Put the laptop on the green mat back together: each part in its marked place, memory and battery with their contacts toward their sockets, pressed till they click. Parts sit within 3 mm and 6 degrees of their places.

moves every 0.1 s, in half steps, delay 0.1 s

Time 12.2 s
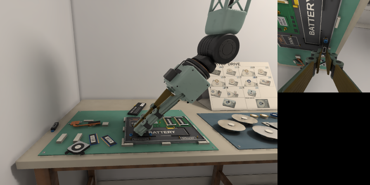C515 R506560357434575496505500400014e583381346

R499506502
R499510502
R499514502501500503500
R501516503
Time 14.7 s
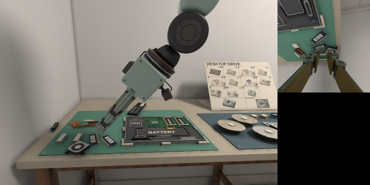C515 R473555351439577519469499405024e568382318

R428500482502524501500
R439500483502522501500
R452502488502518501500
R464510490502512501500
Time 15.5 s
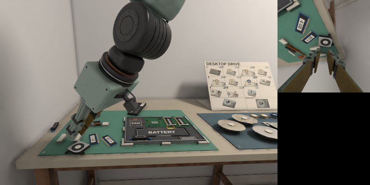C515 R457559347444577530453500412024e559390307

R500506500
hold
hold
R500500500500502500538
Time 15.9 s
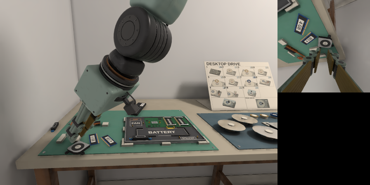C515 R457560347443577530453500412024e558390308

hold
hold
hold
hold
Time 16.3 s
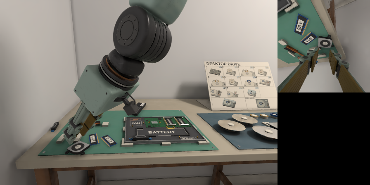C515 R457560347444577530452500412051e558390307

hold
hold
R500510500
R500524500502500501500
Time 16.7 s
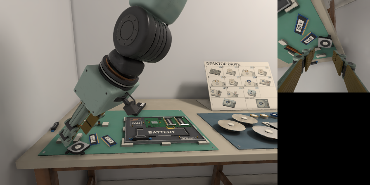C515 R457560347444577530452500412062e558391307

R498530499
R500526500
R500520500
R500516500
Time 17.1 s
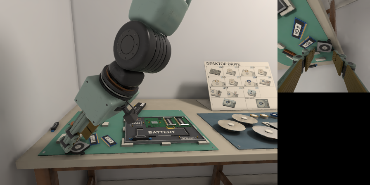C515 R457566347444576531452500412062e555395308

hold
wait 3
R500500500500500500481
hold
hold
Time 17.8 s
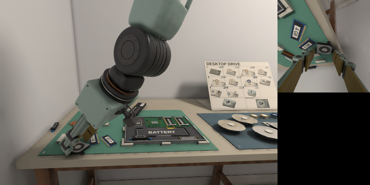C515 R457567347443576531452500412062e555396308

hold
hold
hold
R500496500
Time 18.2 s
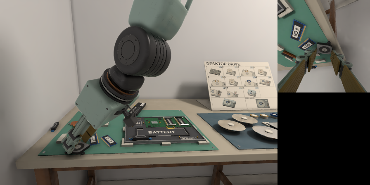C515 R457567347443576531452500412049e555396308

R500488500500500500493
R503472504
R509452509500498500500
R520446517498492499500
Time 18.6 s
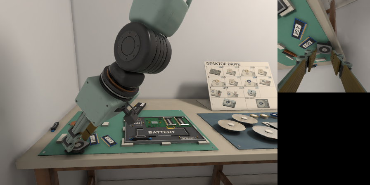C515 R457563347443576531452500412049e558391308

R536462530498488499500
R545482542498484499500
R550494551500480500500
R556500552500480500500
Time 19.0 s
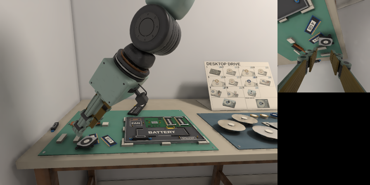C515 R465555354441576526461501408042e566385318

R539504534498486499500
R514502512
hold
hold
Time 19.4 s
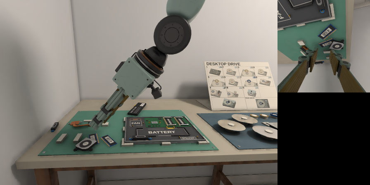C515 R472556360439576520469500405042e569384324

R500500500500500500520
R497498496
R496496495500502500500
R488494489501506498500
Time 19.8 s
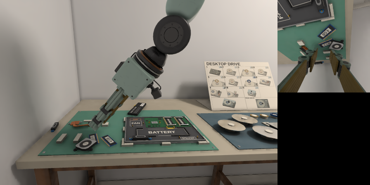C515 R471555360439576520469500405053e569383323

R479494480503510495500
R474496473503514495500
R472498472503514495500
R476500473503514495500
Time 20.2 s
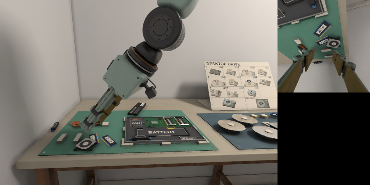C515 R467554355443578526461502408062e566384315

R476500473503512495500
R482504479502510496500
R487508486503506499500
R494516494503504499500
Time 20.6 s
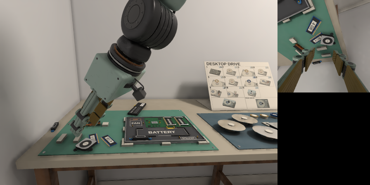C515 R462555351448579531454504411062e562385308

R496520498
R498518499
R500510500
hold
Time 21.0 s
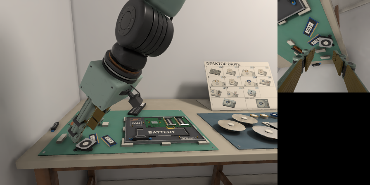C515 R462559350448579532453506412062e560388308

R500502500
hold
hold
R500514500498500499500
R500528500
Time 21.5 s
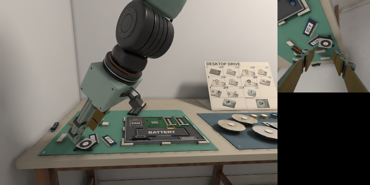C515 R462559350448579532453505412062e560389308

R500534500
R499526497
R500518500
R500514500
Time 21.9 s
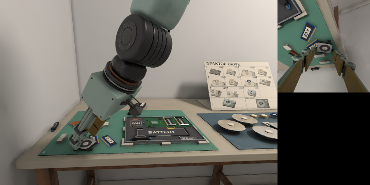C515 R462565350448580532453505412062e557393309

hold
hold
hold
hold
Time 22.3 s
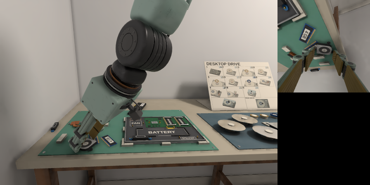C515 R462567350448580532453505412062e556394309

R500500500500500500481
hold
hold
hold
hold
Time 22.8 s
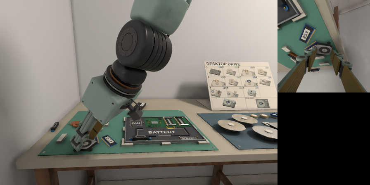C515 R462567350448580532453505412049e556394309

hold
R500498500500500500493
R500492500
R500482500
R504464505500498500500
